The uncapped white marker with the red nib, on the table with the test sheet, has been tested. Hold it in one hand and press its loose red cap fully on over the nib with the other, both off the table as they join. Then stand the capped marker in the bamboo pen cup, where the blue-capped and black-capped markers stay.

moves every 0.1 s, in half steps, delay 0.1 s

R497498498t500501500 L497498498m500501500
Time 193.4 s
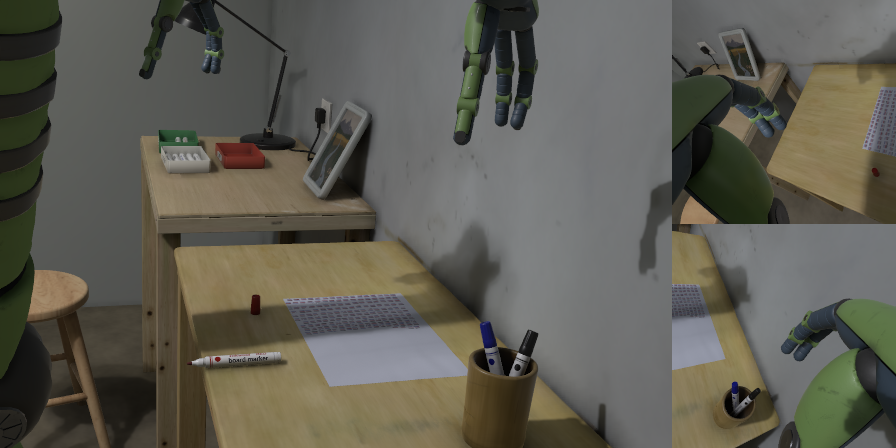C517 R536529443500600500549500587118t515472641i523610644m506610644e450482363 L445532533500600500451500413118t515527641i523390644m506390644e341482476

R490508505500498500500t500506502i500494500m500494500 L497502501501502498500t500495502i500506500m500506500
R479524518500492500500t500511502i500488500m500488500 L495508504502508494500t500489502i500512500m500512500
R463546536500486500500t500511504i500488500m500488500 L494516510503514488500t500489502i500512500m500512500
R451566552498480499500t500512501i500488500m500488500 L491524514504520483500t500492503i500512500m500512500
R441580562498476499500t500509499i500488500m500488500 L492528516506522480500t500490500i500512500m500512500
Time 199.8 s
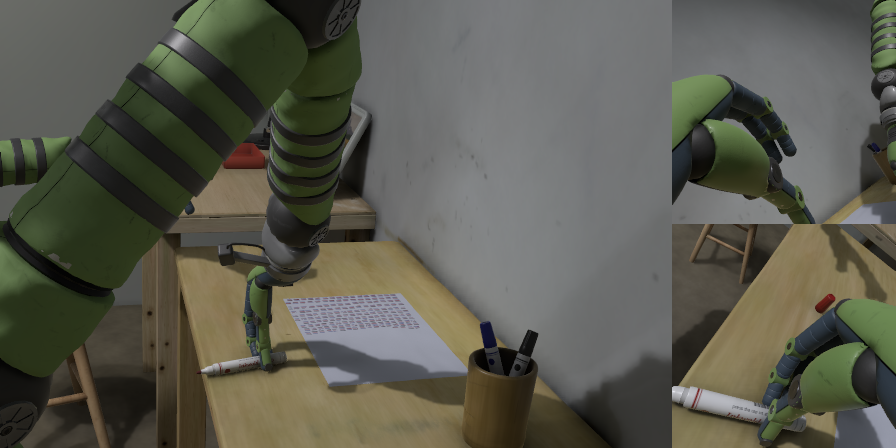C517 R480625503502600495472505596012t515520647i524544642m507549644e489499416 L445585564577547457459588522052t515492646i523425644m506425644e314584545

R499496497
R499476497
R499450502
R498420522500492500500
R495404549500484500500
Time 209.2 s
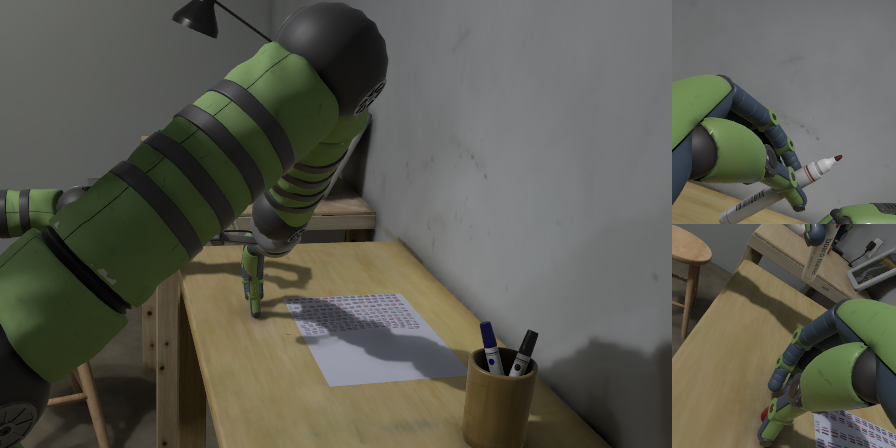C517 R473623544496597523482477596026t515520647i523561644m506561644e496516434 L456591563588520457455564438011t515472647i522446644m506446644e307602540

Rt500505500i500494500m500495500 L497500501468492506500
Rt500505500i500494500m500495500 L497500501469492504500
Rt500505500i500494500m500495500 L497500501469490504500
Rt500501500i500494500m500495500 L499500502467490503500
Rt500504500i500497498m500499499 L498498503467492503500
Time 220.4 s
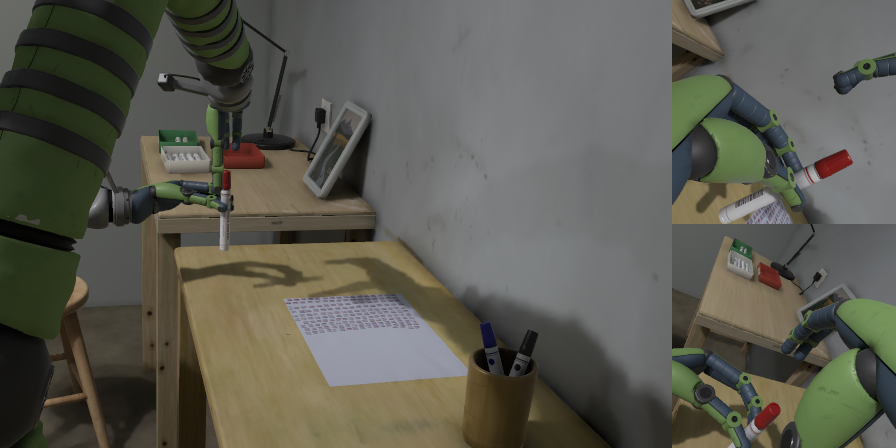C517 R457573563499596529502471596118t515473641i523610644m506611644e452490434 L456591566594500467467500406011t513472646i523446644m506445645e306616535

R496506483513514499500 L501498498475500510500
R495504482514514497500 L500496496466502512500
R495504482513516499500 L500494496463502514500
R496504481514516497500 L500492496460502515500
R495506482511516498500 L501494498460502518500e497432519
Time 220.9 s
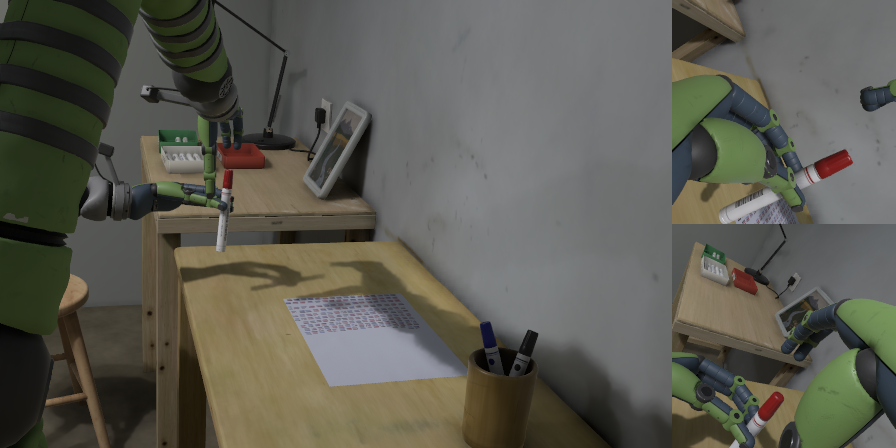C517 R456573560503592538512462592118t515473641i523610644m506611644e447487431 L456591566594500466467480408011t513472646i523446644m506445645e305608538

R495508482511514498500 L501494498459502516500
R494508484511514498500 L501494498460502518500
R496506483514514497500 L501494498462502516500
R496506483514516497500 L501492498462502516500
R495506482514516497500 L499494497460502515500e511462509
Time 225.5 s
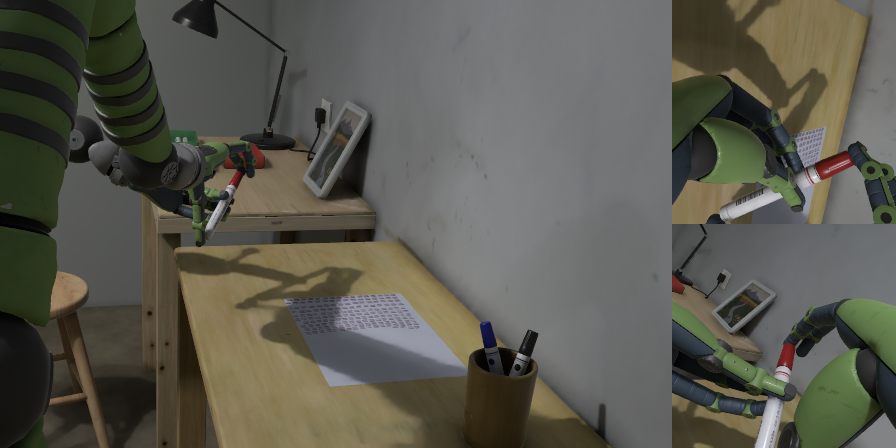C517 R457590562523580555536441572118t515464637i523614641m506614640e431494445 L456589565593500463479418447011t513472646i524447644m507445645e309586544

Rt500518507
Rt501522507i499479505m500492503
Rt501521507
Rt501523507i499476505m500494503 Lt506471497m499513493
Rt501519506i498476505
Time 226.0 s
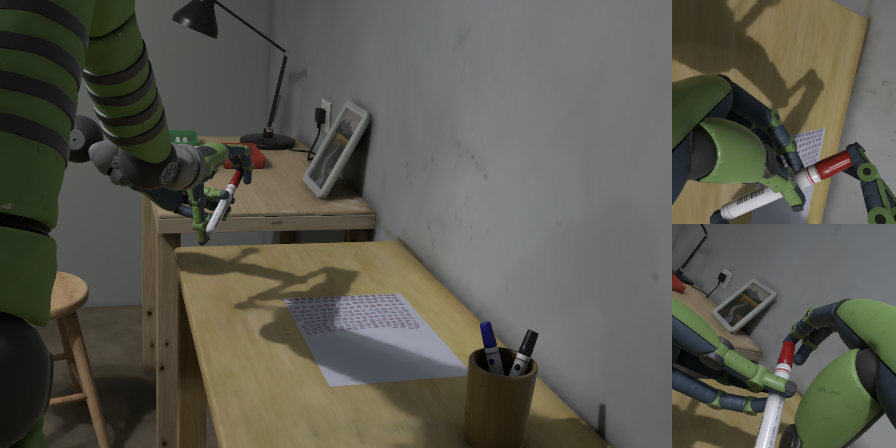C517 R457590562523581555536441572118t515470640i524616641m506603643e431494445 L456588566593500463479418447011t514471647i524446644m507445645e309586544

Rt501516505i498477505m500499501
Rt501513504i498478504m500501500
Rt501510503i498479504m500502500
Rt501507502i498480504m500502500
Rt500506502i498481504m500502500
Rt500506502m500502500
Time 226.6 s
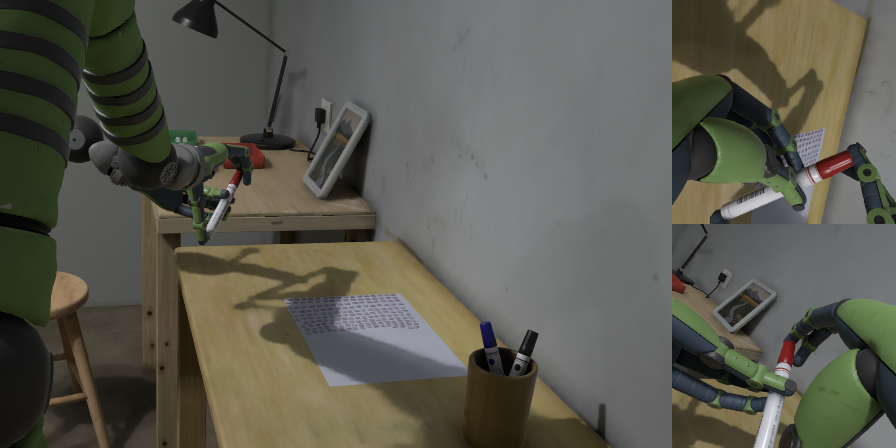C517 R457590562522581555536441572118t516471640i524618641m506603644e431494444 L456588566593500463479418447011t515471647i525446644m507445645e309586544

Rt500507502i499481504m500501500
Rt500509503i499479504
Rt500510503i499477504m500499500
Rt500512504i498476505m500498500
R501498498
R500500496i498478504
R500502493t500511504i499479504
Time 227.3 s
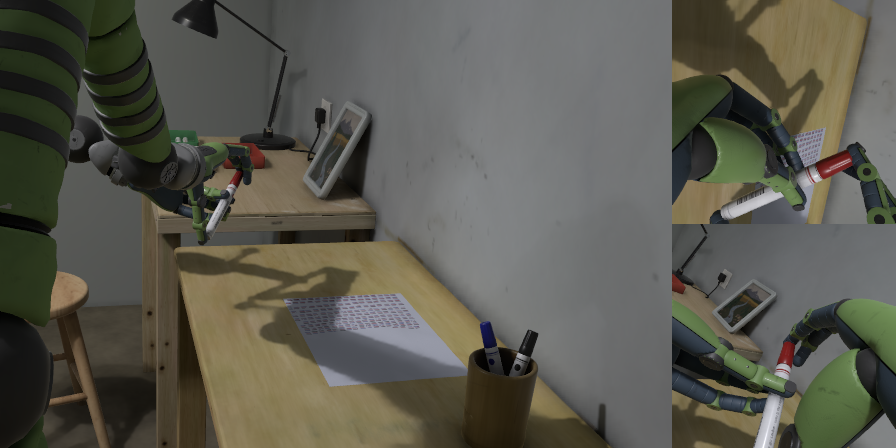C517 R457590562522581555536441572118t516470640i523617642m506603644e431494444 L456589566593500463479418447011t515471647i525446644m507445645e309586544

R500502493t500508503i499480504m500501500
R500504493t500506502i499481504m500502500
R498504492t500504501i499482504
Rt500504501i499490502m500505499
Rt500505502i499488502
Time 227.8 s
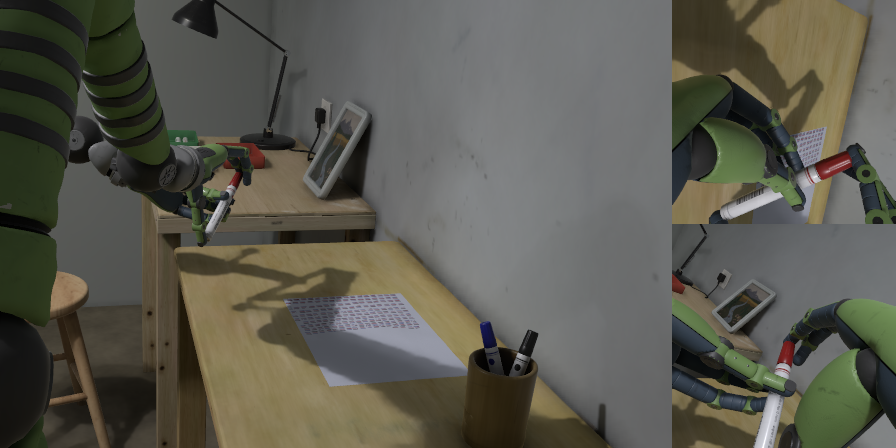C517 R457591561523580555536441572118t515470640i524617642m506605644e431494444 L456589565593500463479418447011t514471647i524446644m507445645e309586544

Rt500506503i499486503
Ri499483504m500501500
Rt500508503i499482504
Rt500509503i499480504
R499502494t500510504i499479504
Rt500510504i498477504
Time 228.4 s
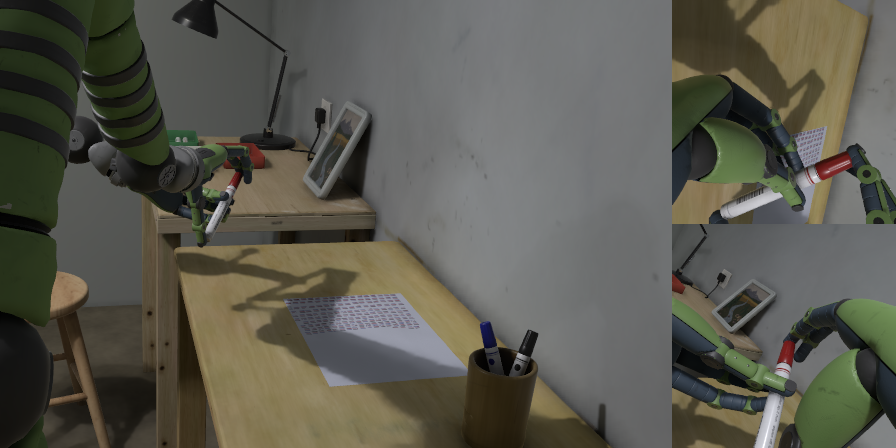C517 R457591561523580555536441572118t515471640i524618641m506609643e431494444 L456589565593500463479418447011t514471647i524446644m507445645e308586544

R498504492t500511504i498475504
R496506491t501513505i498474504
Rt501514505i498472504
Rt501514505i498471504
Rt501515505i498469504
Rt501516505i498467504
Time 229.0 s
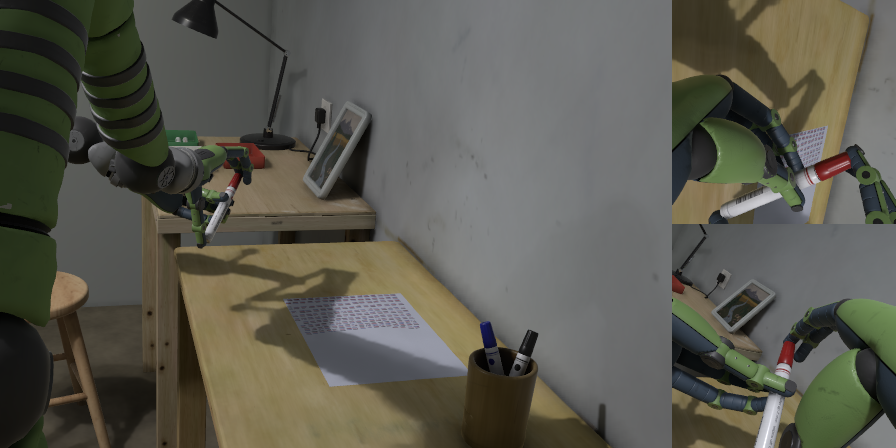C517 R457591561523580555536440572118t515470640i524617641m506609643e431494444 L456589565593500463479417447011t513471647i524446644m506445645e308586544

Rt501517506i497466504
Rt501517506i497464504
R498504492t502519506i497462504
Rt502520507i497461504
R498506489t502521507i497460504
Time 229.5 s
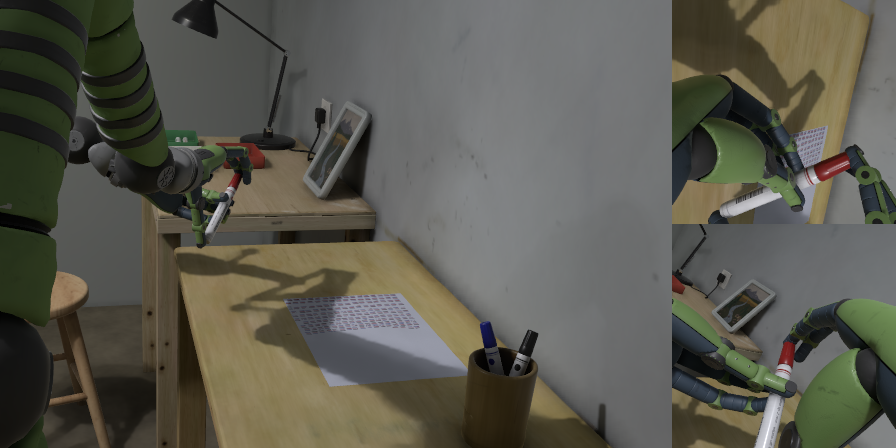C517 R457591560523580555536440572118t515471640i523616642m506609643e431494444 L456589565593500463479417447011t513471647i524447644m506445645e308586544

Rt502521507i497459503
Rt502522507i498458503
R496506491t502523507
hold
Rt501523507i497457502
Rt501523507
Rt501524507
R499504494t502525507 Lt508471497
R500500500i497457503
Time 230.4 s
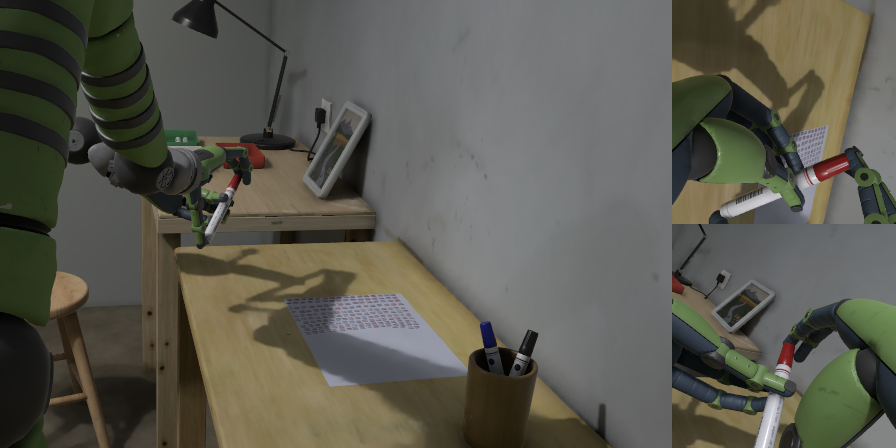C517 R457591560523580556536440572118t515471640i523616642m506609643e431494444 L456589564593501462479417448011t513471647i524447644m506445645e308586544

R502496504t502526508
R505492508t502527508
R505492508
Rt503531509i498459502
hold
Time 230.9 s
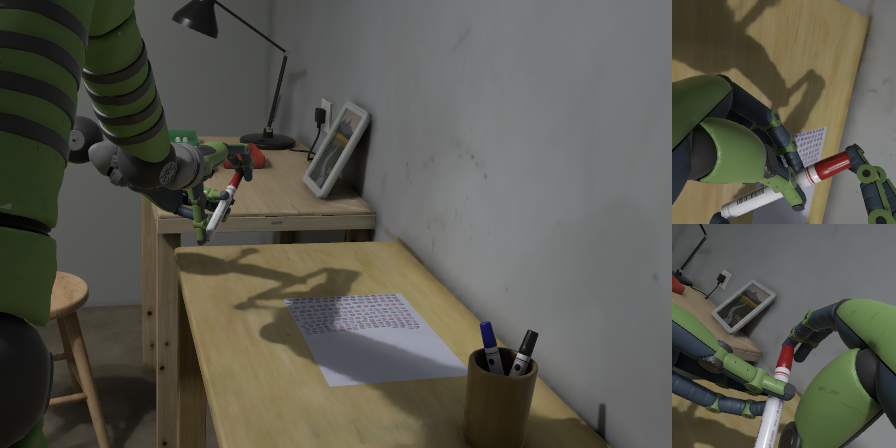C517 R457590562523580555536441572118t515468639i523612643m506609643e431494444 L456589565593500463479418447011t514471647i524446644m507445645e308586544

hold
Rt503528509i497465502m500504499
Rt502521508i497472500m500510496
Rt502513505i498480498m500514493
Rt502506501i498486496m500511492
Rt502503499i499497494m500512491
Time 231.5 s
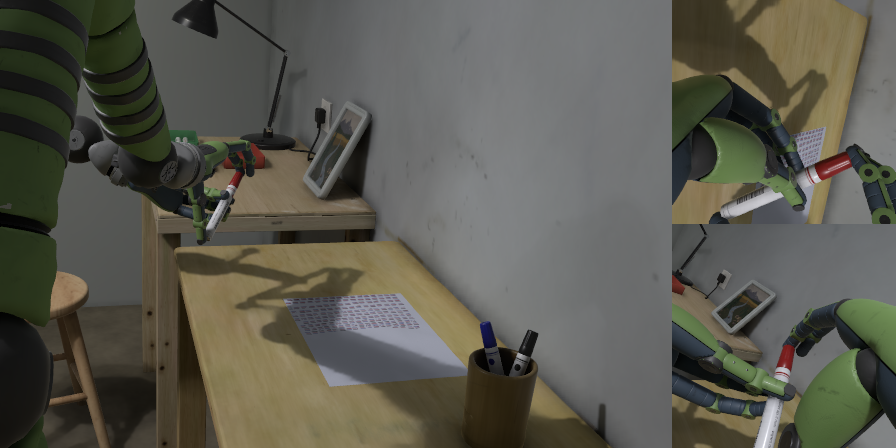C517 R457590562523580555536441572118t515467638i523612641m506618639e431494444 L456589565593500463479418447011t514471647i524446644m507445645e309586544

Rt501500497i499498495
Rt500499497i500502496
Ri500503497
Ri500504498
Ri500505499
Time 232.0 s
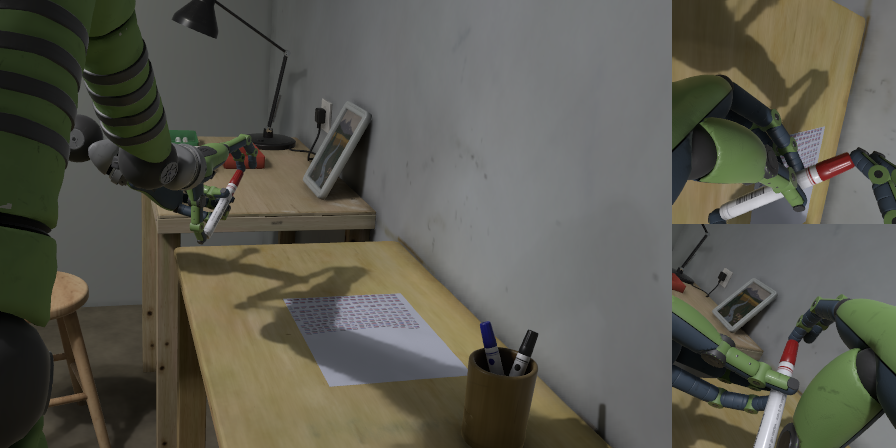C517 R457590562522581554536441572118t518472638i522618632m506630631e431494444 L456588566593500463479418447011t515472647i524447644m507445644e308586544

Ri500506499
Ri501508499
Lt503471496i495517492m499512494
Ri501504500
Ri500502500
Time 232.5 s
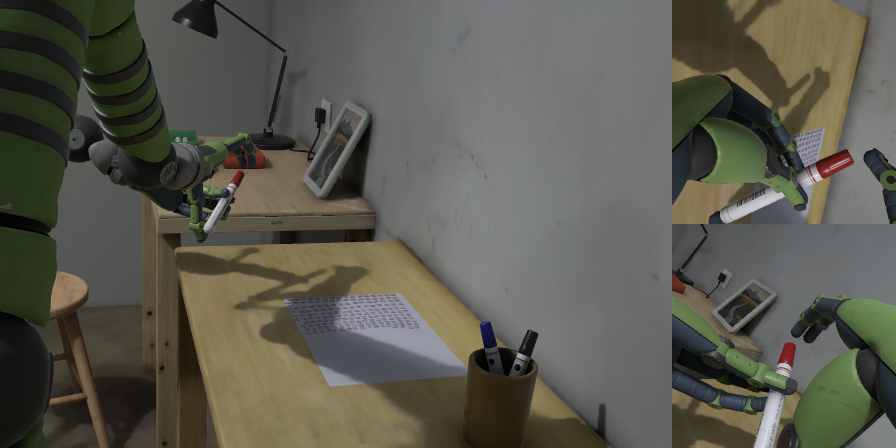C517 R457590562522581555536441572118t518472638i523628631m506630631e431494444 L456588566593500463479418447011t516472647i524446644m507445644e309586544

hold
Rt498495498
hold
hold
hold
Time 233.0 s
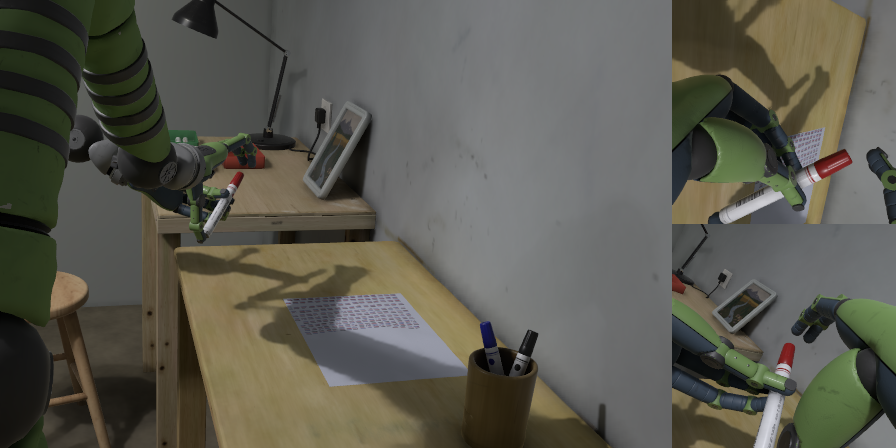C517 R457590562522581555536441572118t517471638i523630631m506630631e431494444 L456588566593500463479418447011t515472646i522446644m506445644e309586544

hold
Rt500501498
Rt500498498
Rt500495497
R500494496t500493496
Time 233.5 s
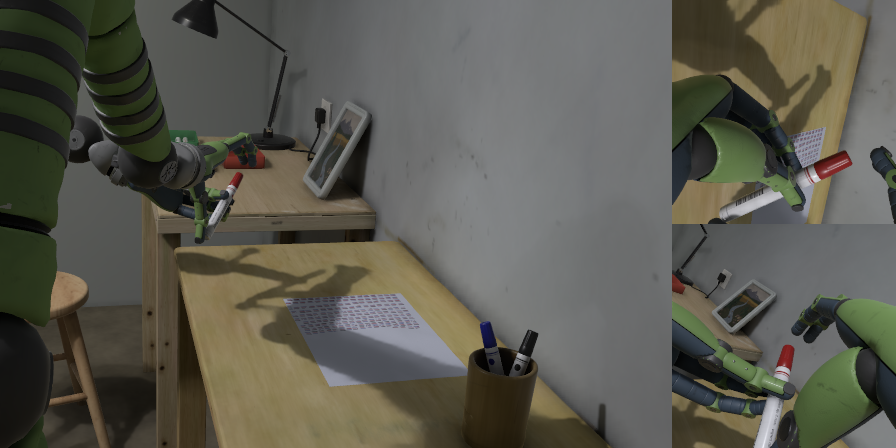C517 R457590562523581555536441572118t516464633i523630631m506630631e431494444 L456589565593500463479418447011t514471646i522446644m506445644e309586544

R495478485t499492496
R490458470t499493497
R484442459t499495498 Lt503471497m499511495
R482436453
R484442459t500498499
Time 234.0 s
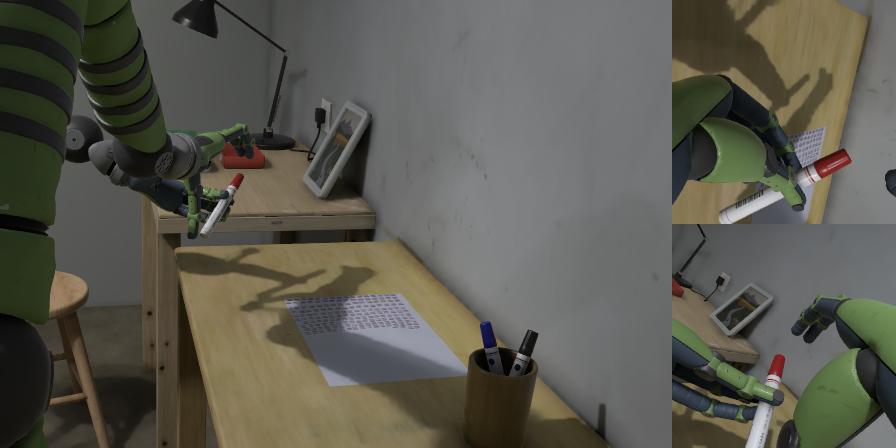C517 R456584558523580555536441572118t515454629i523630631m506630631e431490439 L456589565593500463479418447011t514472646i522446644m506445644e309586544

R490454467
R494472480
hold
hold
hold
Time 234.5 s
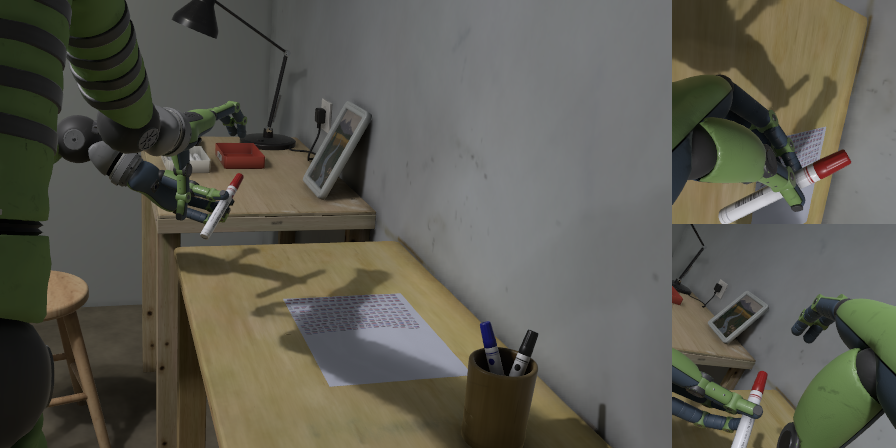C517 R453576552523580555536441572118t515452628i523630631m506630631e431485429 L456589565593500463479418447011t513471646i522446644m505445644e309586544

hold
Rt500502502i500497502m500499501
Rt500507506i500491507m500494505
Rt500514510i500486510m500489509
Rt500516510i500485510m500486510
Rt500512507i500488507m500487508
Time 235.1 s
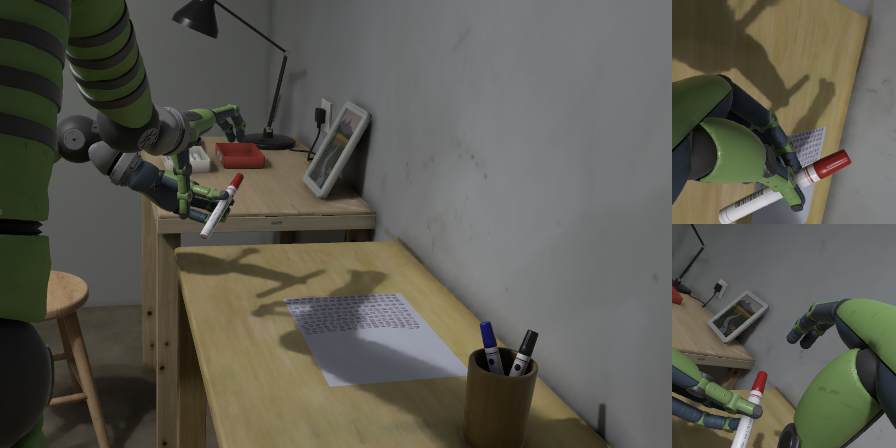C517 R453576552523580555536441572118t515463636i523619639m506622638e431485429 L456589565593500463479418447011t513471646i522446644m505445644e309586544

Ri500494503m500491504
hold
Lt503472497
R501498498t500507502i500497500m500497500
R503494502497496501500t500512502i500491500m500491500 L501498498508500498500
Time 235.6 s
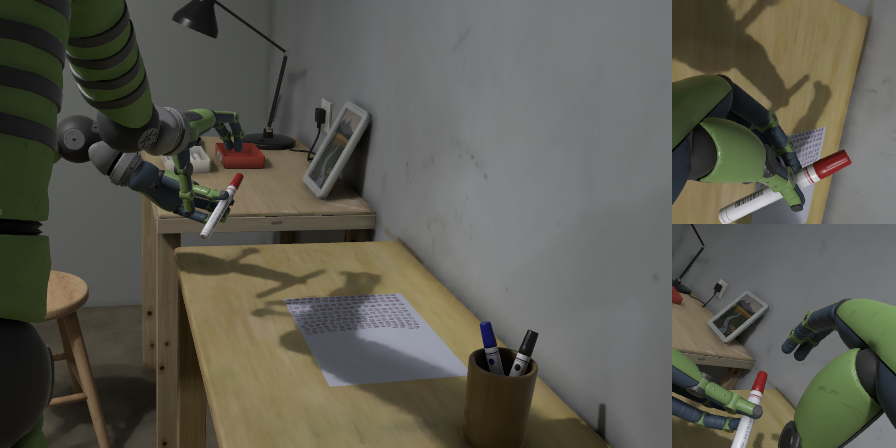C517 R453576552523580555536441572118t515472641i523611644m506611643e431485429 L456589565593500463479418447011t513471646i522446644m505445644e309586544

R506488506493492503500t500512504i500488500m500487500 L501498498516500494500e497512498
R507480511489486502500t500513501i500488500m500487501 L499500497527498491500
R508474514485484502500t500512500i500488500m500488500 L499502497534498488500
R507472519482480503500t500511500i500488500m500488500 L499502497537498486500
R509470520482480503500i500488500m500488500 L499502497538498484500e487524494
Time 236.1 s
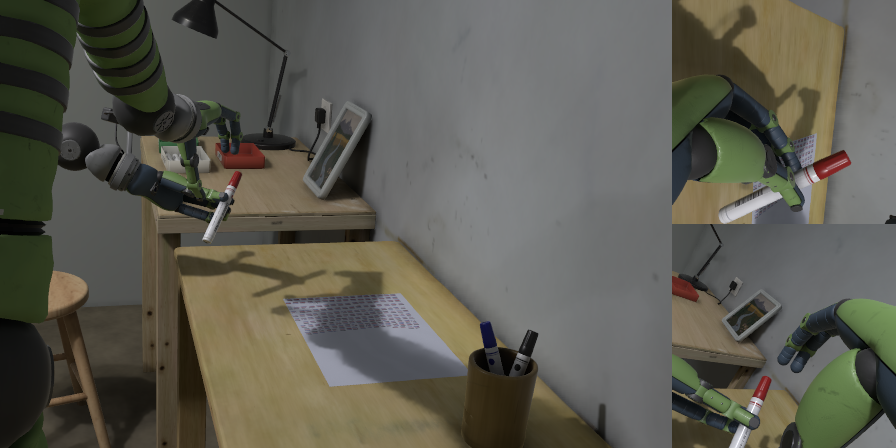C517 R454573555518585550531447579084t516493644i523592644m506592644e433485428 L456589566593501464476428435011t513471646i522446644m505445644e307587543

R509472520482478503500i500488500m500488500 L500502496540498485500
R509472520482478503500i500488500m500488500 L500502496540498485500
R509472520482478503500t500505498i500488500m500488500 L500500496540498485500
R508472521482480503500t500506500i500488500m500488500 L500502496538498484500e498556489
R508472521482480503500t499510501i500495500m500495500 L499502497538498484500
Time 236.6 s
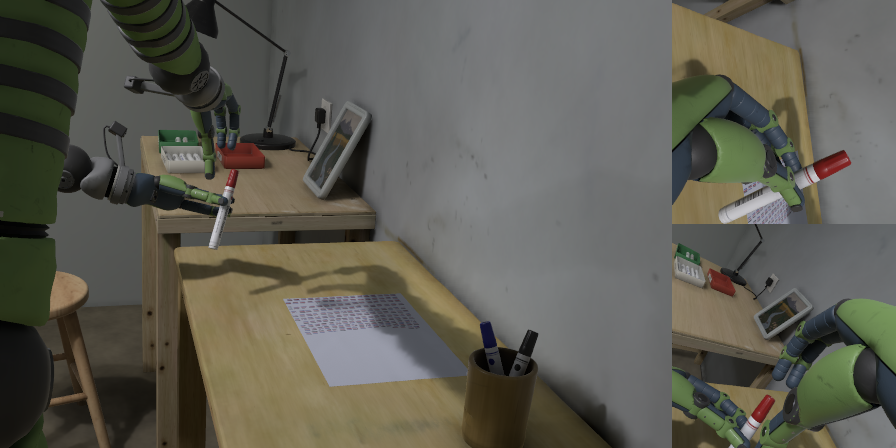C517 R455568559509591540518459589060t515498645i523573644m506572644e437485428 L456590565594501465470453417011t513471646i522446644m505445644e304592542

R508472521482480503500t499512502i500495500m500495500 L499502497538498484500
R508470521482478503500t500512501 L501502498540498485500
R509474520482478503500t500502501 L502502497540498485500e507568481
R508486517485482502500t500508501i500493498m500496499 L501502498536498488500t502472497
R506502513487486501500t500503500i501500500m501500500 L499500497529498488500
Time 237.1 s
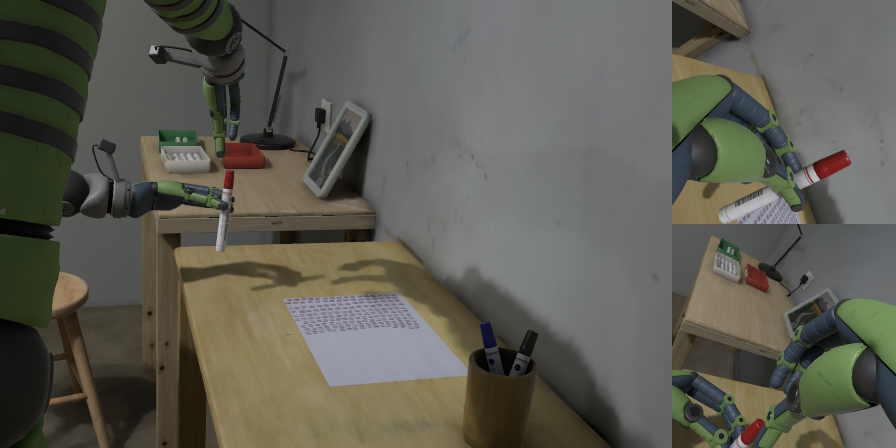C517 R456563564502596527504473596039t515511647i523566644m506566644e438488434 L456591565594501467467483407011t513471646i522446644m505445644e304606539

R505514508492492502500t500505500i500498499m500499499 L499500497523500491500
R501518503t501512501i499495499m500497499 L500500496516500494500
R501514498t500500499i500502501m500501501 L501500498509500496500
Rt500497499m500502501
hold
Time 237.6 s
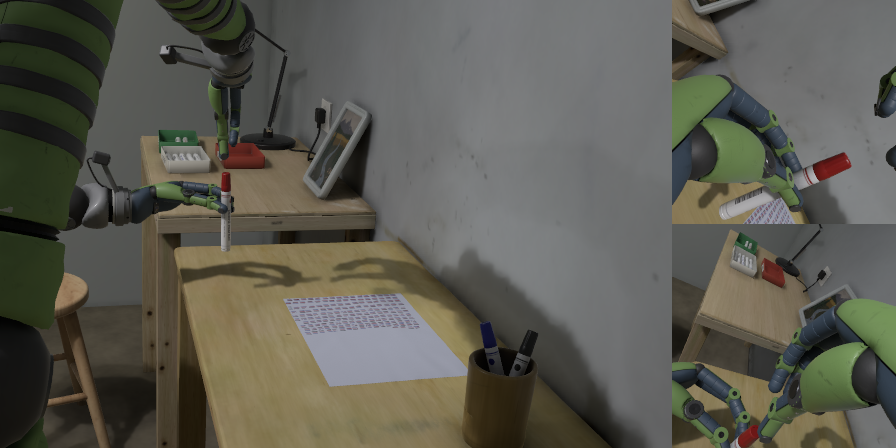C517 R457566565500597523500477597029t515520647i523563643m506564643e441490438 L456591565595500467467498406011t512471646i522446644m505445645e305613536

hold
hold
R502522494506498499500t500503500i500497500m500497500
R503544492511498498500t500504500i500497499m500499499
R504562490512498496500t500511501i499493498m500497499
R503562492511498498500t500502500i500498499m500499500
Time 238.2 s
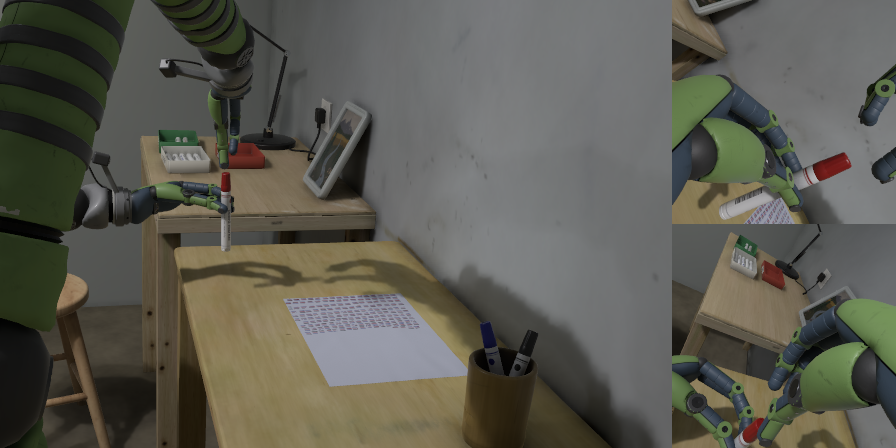C517 R457570565500597526499474597028t515520647i523563643m506564643e444490437 L456591566595500467467498406011t512471646i522446644m505445645e305614536

R502550494t500498500i500500501m500499501 L499496497
R500536496503500499500 Lt505472497
R499518497i500501501
L499498497
hold
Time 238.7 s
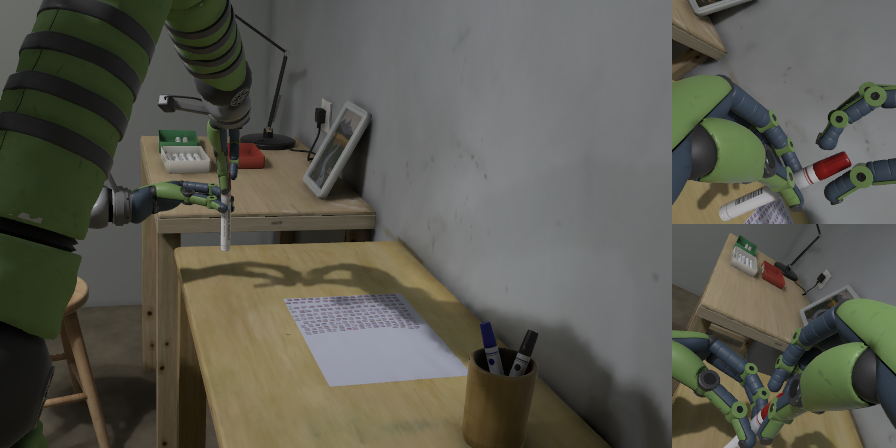C517 R457580564502596529498471596027t515520647i523562644m506563644e452492438 L456591566595500467467498405011t512471646i522446644m505445645e305614536

hold
Rt500502500i500497500m500497500
Rt500504500i500494500m500495500
Rm500495500
Rt500504500i500494500m500495500
Rt500504500i500494500m500495500
Ri500494500m500494500
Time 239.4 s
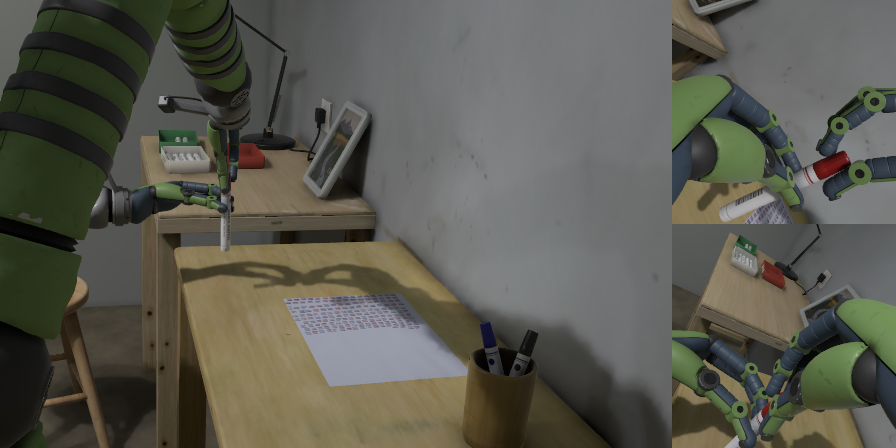C517 R457580564502596529498471596017t515524647i523555644m506557644e452492438 L456591565595500467467498406011t512471646i522446644m505445645e305614536

Rt500498500i500499500m500494500
Ri500500499m500494500
Rt500508500i499494497m500498498
Rt501517499i498489496m500498497
Rt500512500i499493498m500500498
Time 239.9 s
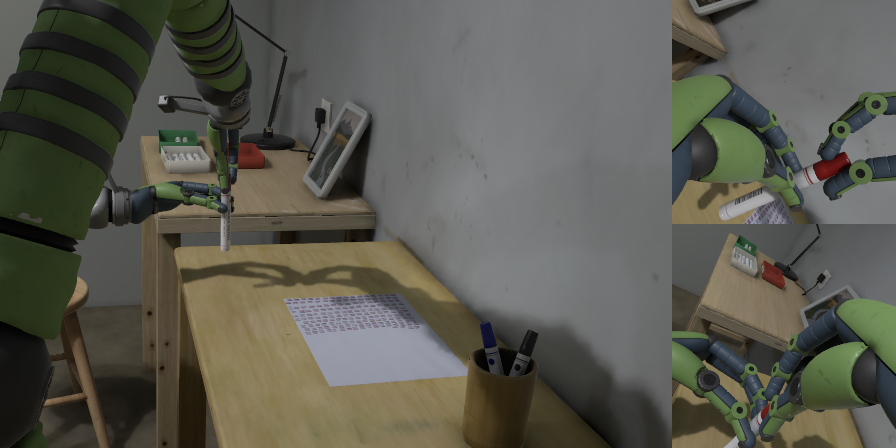C517 R457580564502596529498471596012t515524647i523551644m506550645e452492438 L456591565595500467467498406011t512471646i522446644m505445645e305614536

Rt501511500i498493497m500497498
Rt501512500i498491496m500495498
Rt501514499i498490495m500494497
hold
hold
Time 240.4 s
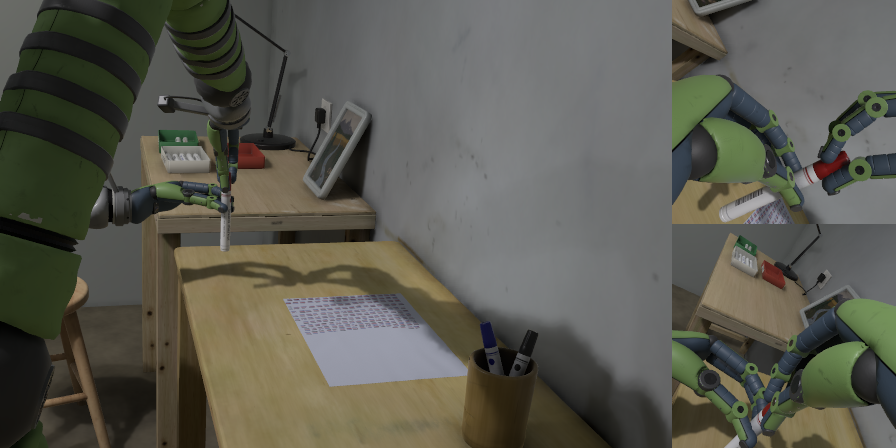C517 R457580564502596529498471596009t515528647i524550644m506552644e452492438 L456591566595500467467498405011t513471646i522446644m505445645e305614536

R501496498t501515499i497490496
R501494498
R501492498
R499492497
Rt501516499i498489495
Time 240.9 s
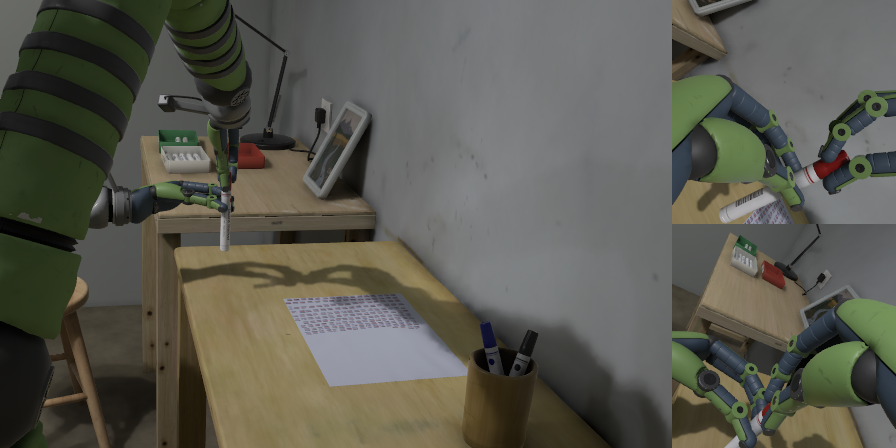C517 R457579564501596529498471596009t515528646i523550644m506552644e452492438 L456591565595500467467498405011t513471646i522446644m505445645e305614536

Rt502519499i497487494m500493497
R502494497t502522499i497486494
Rm499492496
hold
Lt502479499i499513494m500509496
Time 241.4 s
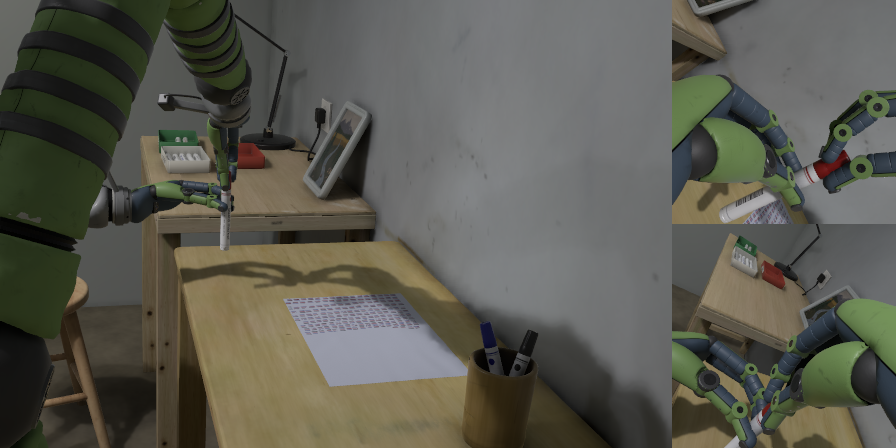C517 R457579564501596529498471596007t515529647i524550644m506552644e452492438 L456591565595500467467498405011t513471646i522446644m505445645e305614536

Lt501493500i500505498m500503499
Lt500501500i499500500m500499500
Lt500501500i499499500
Lt500501500i499498500m500498500
Lt500502500i500498499m500498499
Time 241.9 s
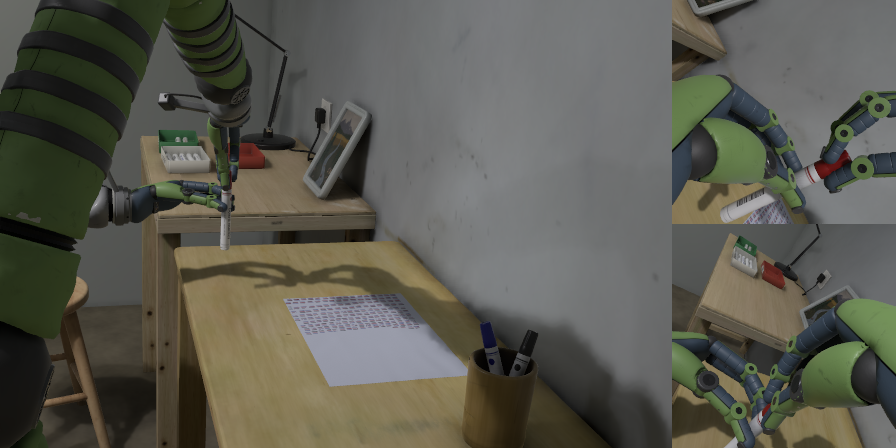C517 R457579564502596529498471596007t515529647i524549644m505552644e452492438 L456591566595500467467498405015t513473646i522444645m505443645e305614536

Lt500506500i500495499m500495499
Lt501511500i500490499m500491499
Lt501515500i500486500m500487500
Lt501513499i501489500m500489499
hold
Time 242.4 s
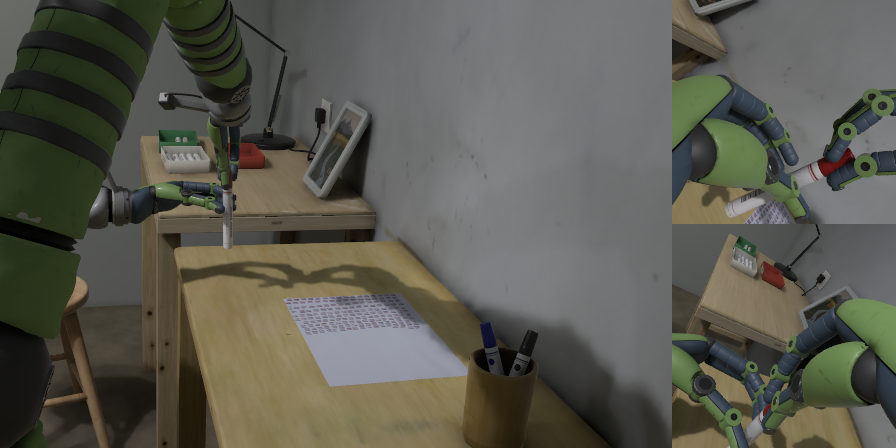C517 R458579564502596529498471596007t515529647i524549644m505552644e452492438 L456591565595500467467498406036t514484647i522433644m505433644e305614536

Lm501498500
hold
Lt500501500
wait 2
R505496496 L498498499
R521486490 L494498501
R541474481502502501500 L488498504
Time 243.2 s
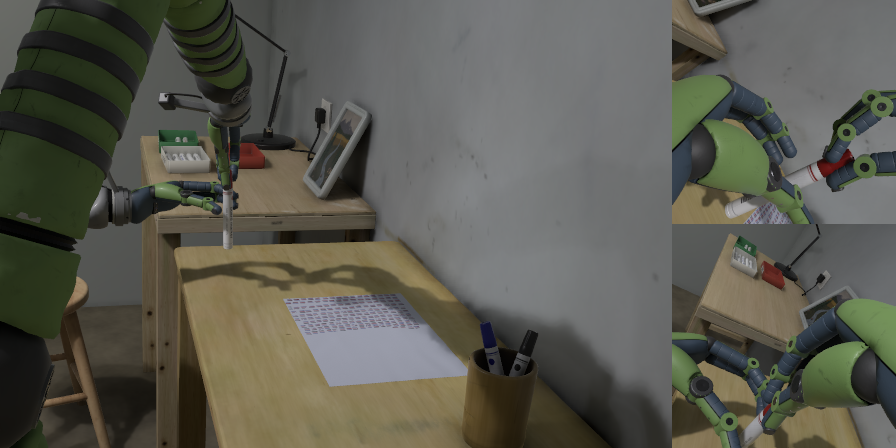C517 R458578564502596529498471596007t515529647i524549644m505552644e452492438 L456591566595500467467498406049t514491646i523427644m506427644e305614536

R565464461502510501500 L481498507e485494498
R581460443500518500500 L475498510
R584466428500530500500 L471498512
R574476421499538502500 L470498514
R564484418499544502500 L470498514
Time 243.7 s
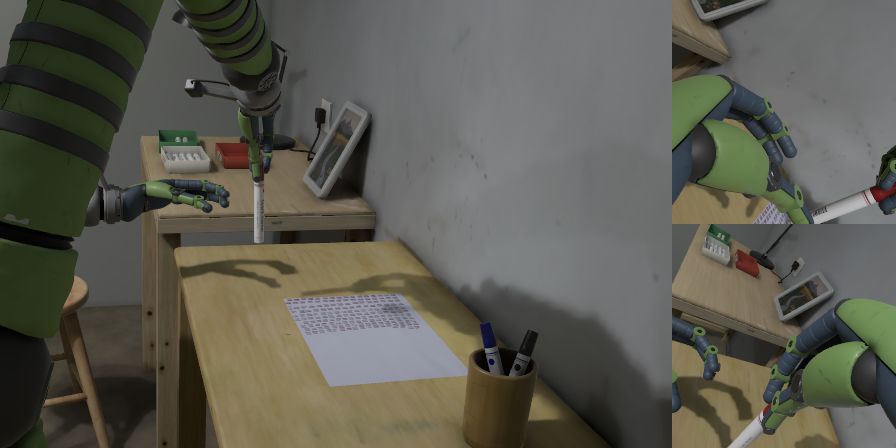C517 R472572554505595530509470595007t515529647i524549644m505552644e453488429 L451591568595500467467498406049t514491646i523427644m506427644e301612535

R562486416500546500500 L469498516
R561486415500546500500 L472498511
R561486415500546500500 L477498509
R561486418500546500500 L482498505
R561486418500546500500 L487498506
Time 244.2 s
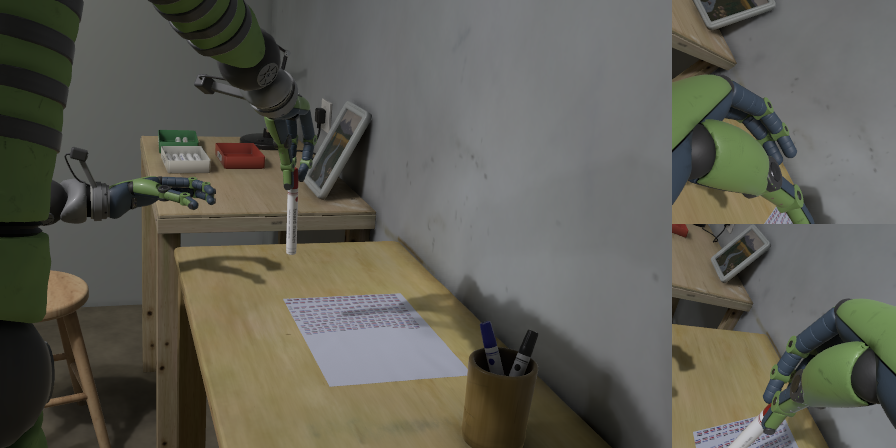C517 R486570537513596527540471587007t515529647i524549644m505552644e437482421 L445591571594500467467498406049t514491646i523427644m506427644e295607535

R561486418500546500500
R561486418500546500500e387522525
R561486418498546499500e388532535
R560486417498546499500e393540546
R560484417500546500500e405546553
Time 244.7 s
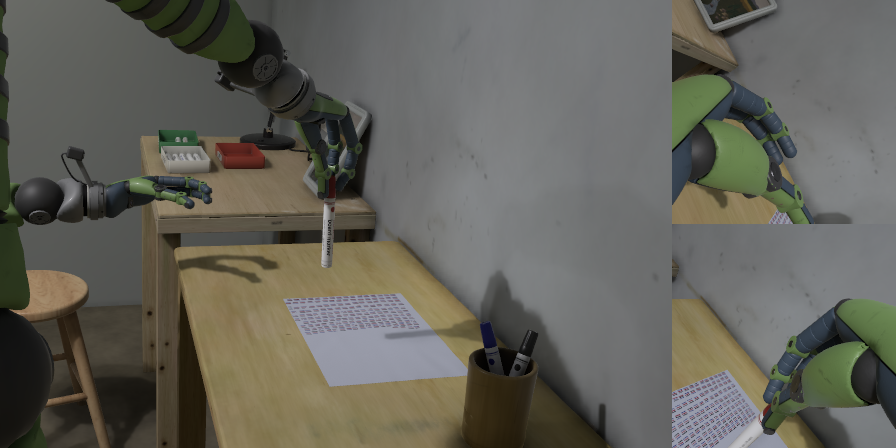C517 R500567519520596521567471569007t515529647i524549644m505552644e415484423 L444591572595500467467498406049t514491646i523427644m506427644e294605535

R561486418500546500500t503521498i496486493m501493496e416550561
R561486418500546500500e429556567
R561488418500546500500e441560571
R562488416500546500500
R562488416500546500500
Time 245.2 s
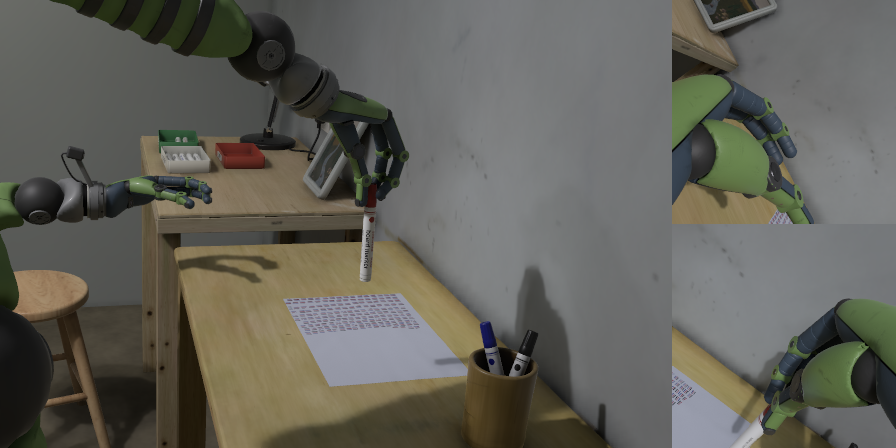C517 R513564502525596514586471542007t515529647i522550644m506553644e399494434 L444591572595500467467498406049t514491646i523427644m506427644e294605535

R563488419499544502500
R563488419499544502500
R563488419499546502500
R564488418500546500500
R564488418500546500500
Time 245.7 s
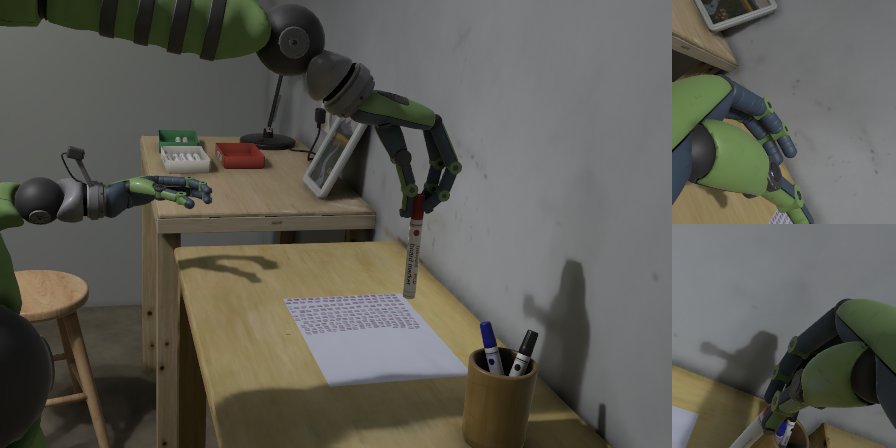C517 R527562484527596505595472511007t515529647i522550644m506553644e395506450 L444591572595500467467498405049t514491646i523427644m506427644e294605535

R563488419500544500500
R556490427499540502500e544554566
R547490437499534502500
R536492451500526500500
R527494465500518500500
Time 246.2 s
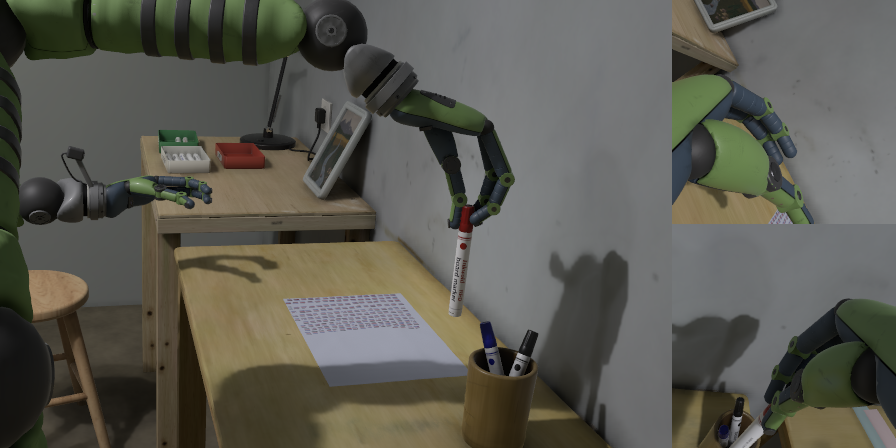C517 R539560469527596497595473483007t515529647i522550644m506553644e403517464 L444591572595500467467498405049t514491646i523427644m506427644e294605535

R516496479498510499500
hold
hold
hold
hold
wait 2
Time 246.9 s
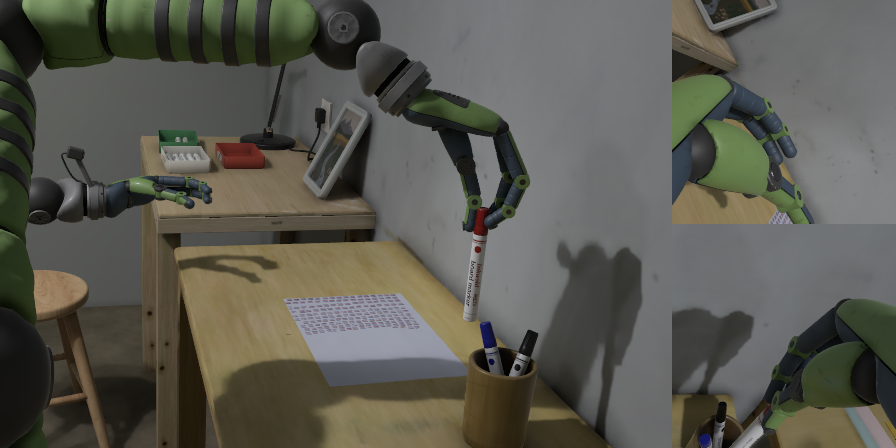C517 R541559465527596494593472477007t515529647i522550644m506553644e407520467 L444591572595500467467498406049t514491646i523427644m506427644e294605535

R502502497
hold
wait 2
R512512496t504521498i498486493
R526528493
R534554491
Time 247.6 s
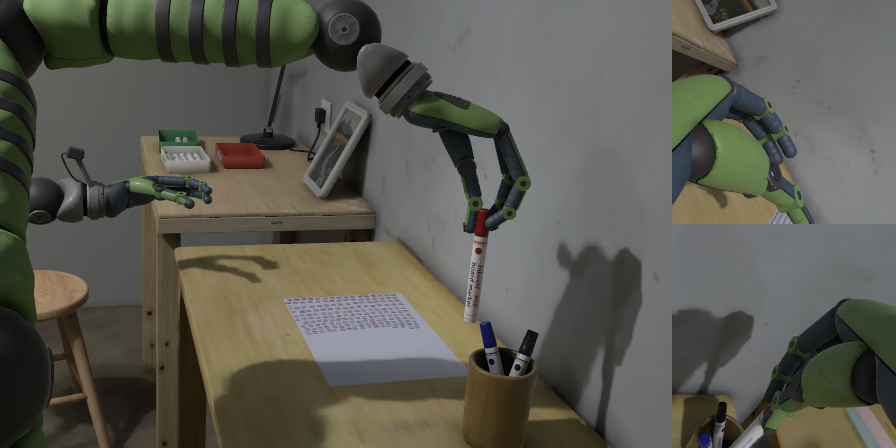C517 R542560465527596494593472477007t515529647i523549644m506553644e407520467 L444591572595500467467498406049t514491646i523427644m506427644e294605535

R531574492501500498500
R521590492
R510596495
R502600497
R501598498e510528521
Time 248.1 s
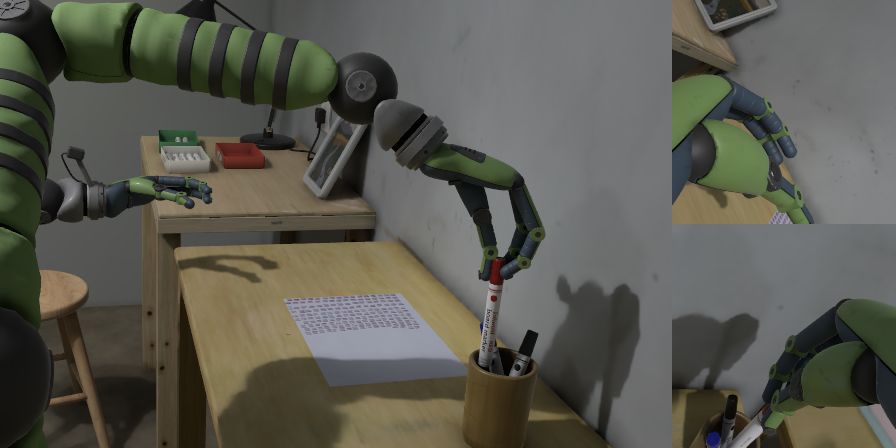C517 R547575464528596495593472477007t515529647i524549643m507553644e413521470 L444591572595500467467498405049t514491646i523427644m506427644e294605535

R501584498e512526519
R499566497e512520515
R499544497e509510508
R499530497e507506504
Re505504503
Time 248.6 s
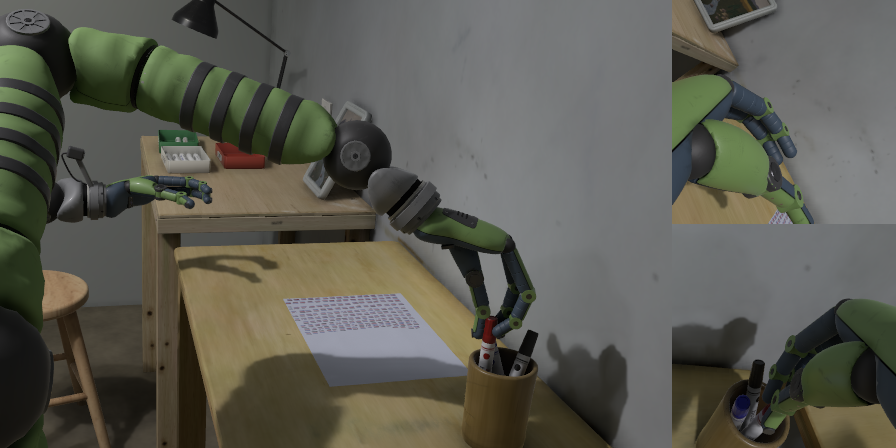C517 R547593464528596495593472477007t515529647i524549643m507553644e415525473 L444591572595500467467498405049t514491646i523427644m506427644e294605535

R501506498
hold
hold
hold
Rt502510500i498494497m499496498
Rt500499500i500499500m500499500
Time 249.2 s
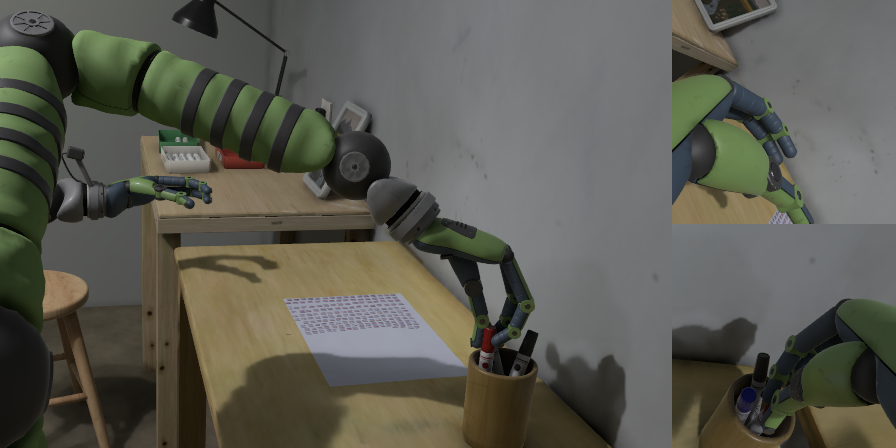C517 R547595464528596495593472477007t515529647i524549644m507553644e415525473 L444591572595500467467498406049t514491646i523427644m506427644e294605535

Ri500501500m500501500
Rt500499500i500501500m501502500
Rt500499500i500502499m500503499
Rt500498500i500502499m500503499
Rt500492500i501510499m500507499
